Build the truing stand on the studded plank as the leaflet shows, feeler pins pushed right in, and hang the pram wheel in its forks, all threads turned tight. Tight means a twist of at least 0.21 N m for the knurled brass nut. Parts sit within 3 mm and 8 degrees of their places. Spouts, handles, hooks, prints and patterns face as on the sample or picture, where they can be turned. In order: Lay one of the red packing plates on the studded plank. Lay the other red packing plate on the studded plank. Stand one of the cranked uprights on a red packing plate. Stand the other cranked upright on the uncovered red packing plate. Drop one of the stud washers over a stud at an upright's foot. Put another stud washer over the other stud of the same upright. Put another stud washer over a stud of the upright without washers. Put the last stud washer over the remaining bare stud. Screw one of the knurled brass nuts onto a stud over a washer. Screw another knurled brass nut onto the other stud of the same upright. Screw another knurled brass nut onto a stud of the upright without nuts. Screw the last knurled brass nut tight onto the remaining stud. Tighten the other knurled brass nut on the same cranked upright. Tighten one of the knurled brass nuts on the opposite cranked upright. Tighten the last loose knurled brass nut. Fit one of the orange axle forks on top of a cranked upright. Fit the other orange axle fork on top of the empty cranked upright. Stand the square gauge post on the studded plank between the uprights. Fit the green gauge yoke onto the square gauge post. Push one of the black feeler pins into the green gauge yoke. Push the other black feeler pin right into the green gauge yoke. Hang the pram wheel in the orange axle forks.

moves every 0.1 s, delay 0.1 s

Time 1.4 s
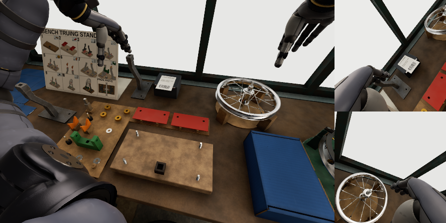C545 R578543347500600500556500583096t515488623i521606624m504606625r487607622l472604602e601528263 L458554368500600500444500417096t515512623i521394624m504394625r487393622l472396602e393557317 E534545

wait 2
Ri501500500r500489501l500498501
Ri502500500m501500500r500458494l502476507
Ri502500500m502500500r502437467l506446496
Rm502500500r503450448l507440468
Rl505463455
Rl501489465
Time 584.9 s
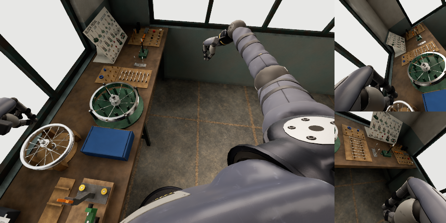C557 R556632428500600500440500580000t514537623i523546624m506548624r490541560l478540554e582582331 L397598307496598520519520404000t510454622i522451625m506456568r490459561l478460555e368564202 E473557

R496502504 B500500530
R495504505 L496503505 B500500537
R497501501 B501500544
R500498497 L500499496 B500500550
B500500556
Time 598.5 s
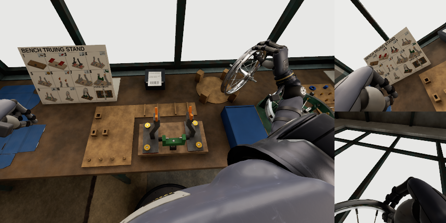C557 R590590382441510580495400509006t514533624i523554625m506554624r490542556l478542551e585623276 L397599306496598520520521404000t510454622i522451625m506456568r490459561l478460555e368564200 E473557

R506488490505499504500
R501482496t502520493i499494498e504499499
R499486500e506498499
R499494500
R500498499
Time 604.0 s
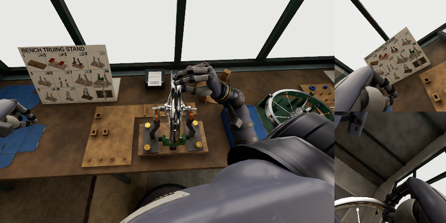C557 R509574321400500495500400500006t515534624i523555626m506555625r490542556l478542551e575628257 L397599306496598520520521404000t510454622i522451625m506456568r490459561l478460555e368564200 E473557

L528498500499504502500t502506501i499496501m500500501r500500501l501500501
L542497500499507502500t502518502i498484503m500500504r500501503l501501502
L550497501499510503500t502524502i498476502m500500506r500501505l501501504
L554497501499512504500t501521500i497479500r500501503l500501503
R500499499 L554497501499514504500r500500502
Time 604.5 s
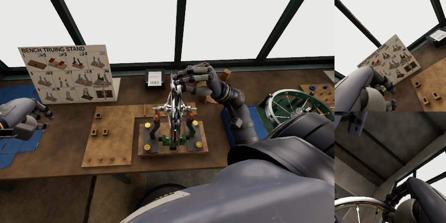C557 R509573321400500495500400499006t515534624i523555626m506555625r490542556l478542551e575628258 L413598306495598520510520403008t512469624i520437627m506456572r490460564l479461558e368569209 E473557

L554496501498515504500t501505500l500500501e507510546
L554496501498516504500i498499499e511509549
L555496501499516505500t501500500e514507551
L555497500499516505500t501500500
L554497500498516505500i499500500
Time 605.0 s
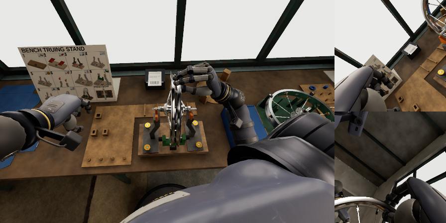C557 R509573321400500495500400500006t515534624i523555626m506555625r490542556l478542551e575628257 L441596307492598519482518403026t513481624i517426626m506456574r490460566l479461560e373575234 E473557

L554497501498516504500t501500500
L554496501498515504500t501499501i499500500
L554496500499514504500
L554496500499513503500t501500500
L553496501499511503500e538493543
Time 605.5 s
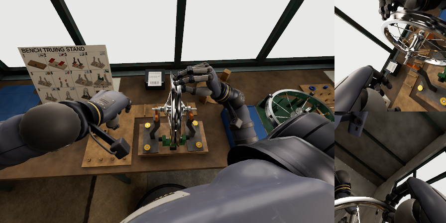C557 R509574321400500495500400500006t515534624i523555626m506555625r490542556l478542551e575628257 L470595307489598519454512412025t514481625i515425626m506456574r490460566l479461560e389576262 E473557

L545497501499508502500
L534498500500506501500
L518499499
Rt500521492 L506499499500501500500
hold
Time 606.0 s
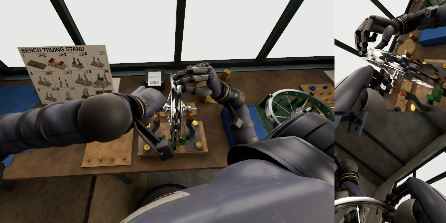C557 R509573321400500495500400500006t515534624i523555626m506555625r490542556l478542551e574628257 L491593307488597519442509419025t515481624i515425625m506456574r490460566l479461560e405574278 E473557

hold
hold
R500501501500499501500
R500504501500497501500
R500505502500497501500
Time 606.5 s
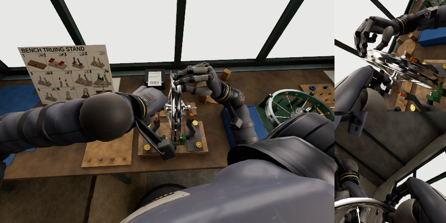C557 R509574321400499494501400500006t514534624i523555626m506555625r490542556l478542551e574628258 L491593308488597519442509419025t515481624i515425625m506456574r490460566l479461560e405574278 E473557

R500505502500497501500
R500504501
R500504500500499501500
R500505499
R499505499
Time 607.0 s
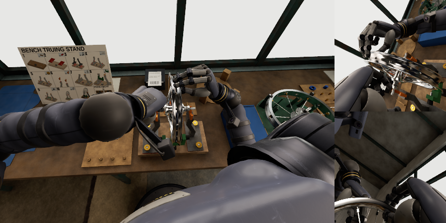C557 R509577322401498490503400500006t514534624i523555626m506555625r490542556l478542551e573628259 L491593307488597519442509419025t515481624i515425625m506456574r490460566l479461560e405574278 E473557

R499505500
R500505500
R500505500
R500505499
R500505499
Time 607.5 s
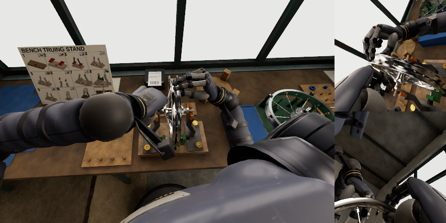C557 R509580322401497490503400500006t514534624i523555626m506555625r490542556l478542551e572629258 L491593307488597519442509419025t515481624i515425625m506456574r490460566l479461560e406574278 E473557

R500504499
R500504500
hold
hold
hold
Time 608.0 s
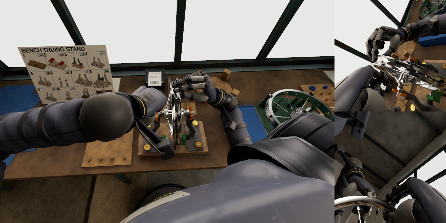C557 R509582322401497490503400500006t514535624i523557626m506556625r490542556l478542551e572629257 L491593308488597519442509419025t515481624i515425625m506456574r490460566l479461560e406574278 E473557

R500499500
R500497500t501519493i499492497m499490495
R499497500
hold
R498499499t501520492i499494497
R499502499
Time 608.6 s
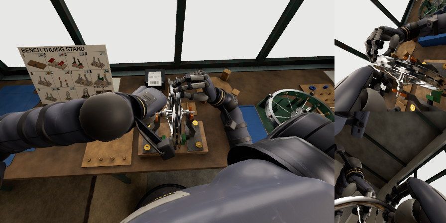C557 R508582322401497490503400500006t514535624i524556625m505555625r490542556l478542551e572629257 L491593307488597519442509419025t515481624i515425625m506456574r490460566l479461560e405574278 E473557

hold
R500502500
R500502500
hold
hold
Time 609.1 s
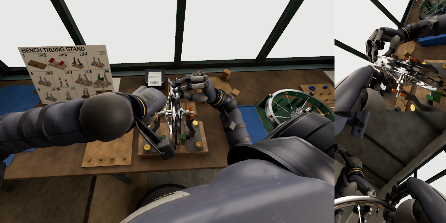C557 R508582322401497490503400500006t515536623i524557625m505557625r490542556l478542551e571629257 L491593308488597519442509419025t515481624i515425625m506456574r490460566l479461560e406574278 E473557

R500499500
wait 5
R500499500
hold
R500500500t500516494m500491496 Lt500502500i500498500
Rt500507498i499497499m500496498
Rt500499500i500501500m500501500
Rt500498500i500502500m500502500
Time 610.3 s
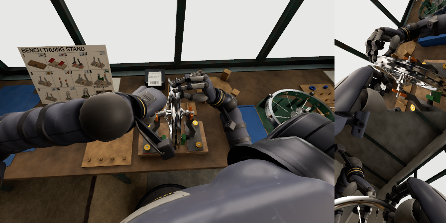C557 R508582322401497490503400500007t514535624i524557625m505557625r490542556l478542551e571629257 L491593308488597519442509419028t515482624i515424625m506456574r490460566l479461560e406574278 E473557

Rt500498500i500503500m500503500
Rt500497500i500504500m500504500
Rt500490500i500511500m500511500r500500503l500499503
Rt500485500i500516500m500517500r500499504
Rr500497504l501498506
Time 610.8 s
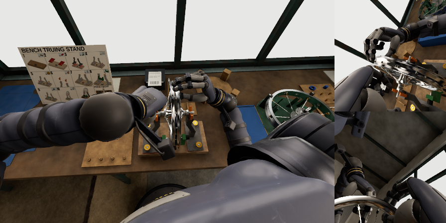C557 R508582322401497490503400500024t514527624i524566625m505566625r490542558l478541552e571629257 L491593308488597519442509419028t515483624i515424625m506456574r490460566l479461560e406574278 E473557

Rt501493500m501507500r500499505l500499504
Rm501502500r500499505l500500503
Rr500501503l500500502
Rr500500502l501499502
Rr500500502l501500501
Rl500500501
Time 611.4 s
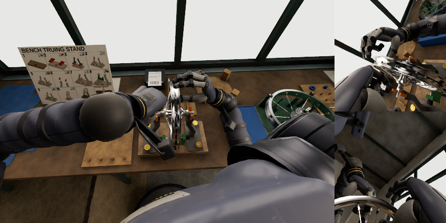C557 R508582322401497490503400500044t515517624i524576625m506577625r490540565l479539559e571629257 L491593308488597519442509419028t515483624i515424625m506456574r490460566l479461560e406574278 E473557

R503501500l500500501
R507502500
R512502501
R516501502
R525501503
R534501503
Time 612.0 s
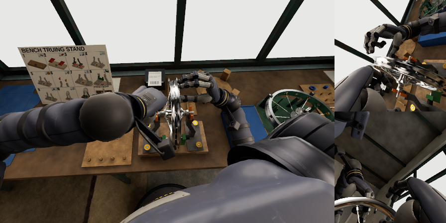C557 R513583323401497490503400500044t515517624i524576625m506577625r490540566l479539560e573628257 L491593308488597519442509419028t515483624i515424625m506456574r490460566l479461560e406574278 E473557

R534501503
R529501503e515494501
R518501502
hold
hold
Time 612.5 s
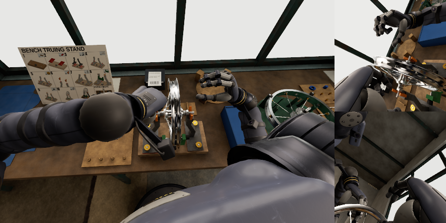C557 R528584324401497490503400500044t515517624i524576625m506577625r490540566l479539560e580626257 L491593308488597519442509419028t515483624i515424625m506456574r490460566l479461560e405574278 E473557

hold
hold
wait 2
R500501501
hold
R500500500
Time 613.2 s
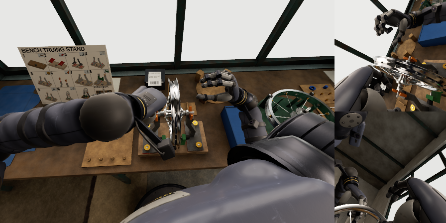C557 R528584324401497490503400500044t515517624i524576625m506577625r490540566l479539560e580626257 L491593308488597519442509419028t515483624i515424625m506456574r490460566l479461560e405574278 E473557

hold
hold
L489497499
L477494499
L466492498
L461490498
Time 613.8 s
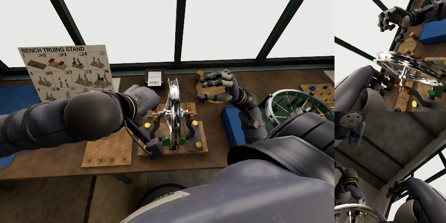C557 R528584324401497490503400500044t515517624i524576625m506577625r490540566l479539560e580626257 L485592307488597519442509419028t515483624i515423625m506456574r490460566l479461560e401573275 E473557

L464491498
L473493499
L485496500
hold
L500500500
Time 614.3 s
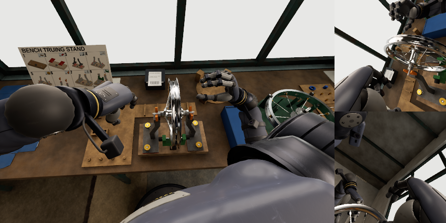C557 R528584324401497490503400500044t515517624i524576625m506577625r490540566l479539560e580626257 L471588307488597519442509419028t515483624i515423625m506456574r490460566l479461560e388571264 E473557

hold
hold
hold
hold
hold
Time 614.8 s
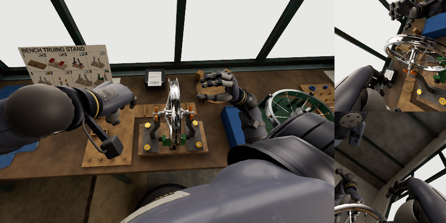C557 R528584324401497490503400500044t515517624i524576625m506577625r490540566l479539560e580626257 L471588307488597519442509419028t515483624i515423625m506456574r490460566l479461560e388571264 E473557

hold
hold
hold
hold
hold
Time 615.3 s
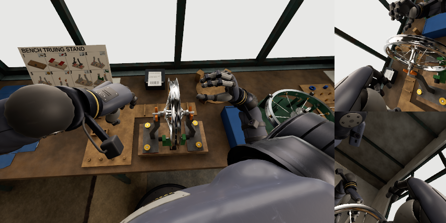C557 R528584324401497490503400500044t515517624i524576625m506577625r490540566l479539560e580626257 L471588307488597519442509419028t515483624i515423625m506456574r490460566l479461560e388571264 E473557

done
